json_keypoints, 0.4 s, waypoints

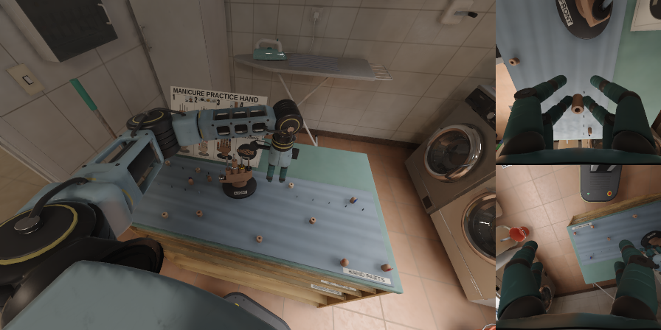R 333 -241 456, 0 0 -100, 0 100 0, 112, tips 19 -66 131, 19 66 131, -19 66 131, -19 -66 131. L 497 132 155, 2 -1 -100, 97 23 2, 32, tips 19 24 131, 19 -24 131, -19 -16 133, -19 14 133. Base. Head 29 49. Camera 122 37 631, 58 31 -75, 48 -88 0
{"right": {"points": [333.8, -241.4, 575.8, 333.4, -307.0, 455.6, 333.4, -175.3, 455.9], "thumb": [18.6, -65.9, 131.2], "index": [18.6, 65.7, 131.2], "middle": [-18.6, 65.7, 131.2], "ring": [-18.6, -65.7, 131.2]}, "left": {"points": [494.5, 132.9, 275.3, 522.2, 138.0, 155.7, 471.2, 125.8, 154.9], "thumb": [18.6, 24.4, 131.2], "index": [18.6, -24.2, 131.3], "middle": [-18.6, -15.6, 133.3], "ring": [-18.6, 13.8, 133.1]}, "base": [0.0, 0.0, 0.000], "head": [0.499, 0.853]}

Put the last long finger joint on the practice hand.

{"right": {"points": [333.7, -241.4, 575.8, 333.4, -307.1, 455.7, 333.4, -175.4, 455.9]}, "left": {"points": [459.3, 265.0, 363.7, 484.2, 275.2, 243.9, 436.0, 254.0, 243.6], "index": [18.6, -24.1, 131.3], "middle": [-18.6, -6.1, 130.2], "ring": [-18.6, 4.2, 129.8]}, "base": [-0.1, -0.1, 0.000]}
